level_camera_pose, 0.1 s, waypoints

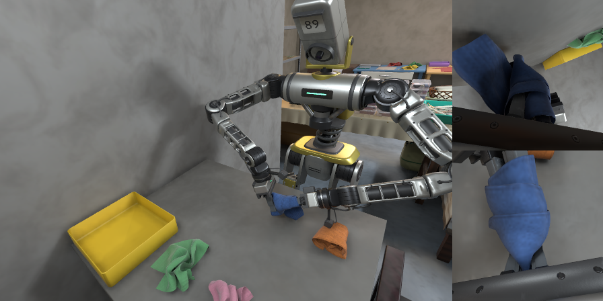R 131 580 639, 28 93 -22, -38 -10 -92, 10. L 165 551 625, -88 34 33, -47 -56 -68, 9. Base. Camera 637, -4 45 89, 100 8 0
R533645410528593478462490408010 L541638406412534533453444432009 B500500500

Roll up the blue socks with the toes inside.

R533645410529593478462490408008 L540639407412535533453448429009
